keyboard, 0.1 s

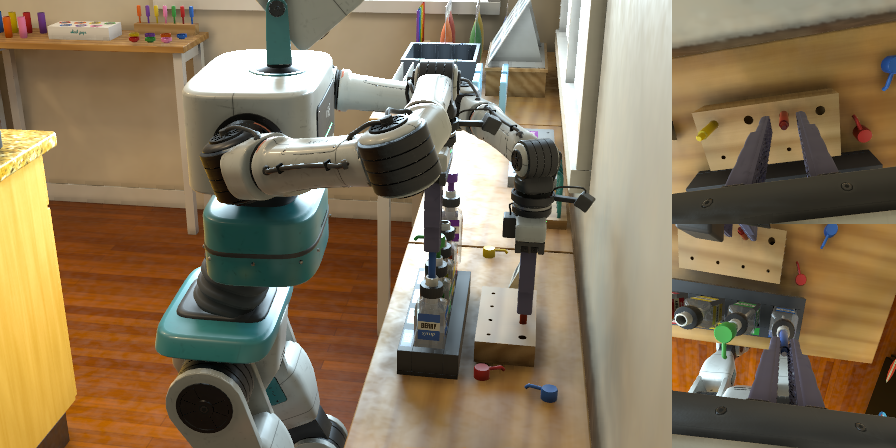R 144 590 1344, 0 100 0, -20 0 -98, 11. L 312 734 1410, 0 100 0, -20 0 -98, 32. Base. Camera 815, -1 38 92, 100 2 0

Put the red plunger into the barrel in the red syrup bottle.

R> f11 x4 L> f2 x25
